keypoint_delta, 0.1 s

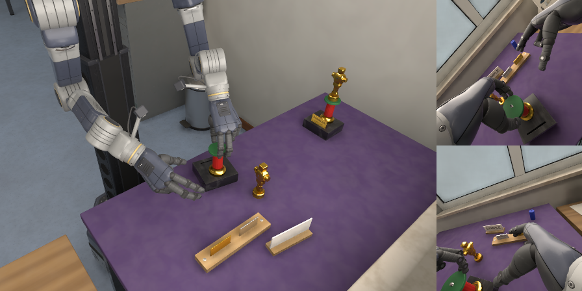R -43 633 615, 75 57 33, 40 0 -92, 96, tips 15 -12 123, 23 105 124, 6 107 125, -10 40 66, -21 39 60. L 30 640 744, 0 100 2, -36 -2 93, 50, tips 16 -13 125, 24 -78 126, 6 -79 125, -10 -43 56, -22 -42 51. Base. Camera 774, 3 65 76, 100 -5 0

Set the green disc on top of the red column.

Rt500500500i500499501m500500500r500500500l500500500 L500503500506499486495499514t501485498i498508499m500507499r500500500l501501500 B500500500
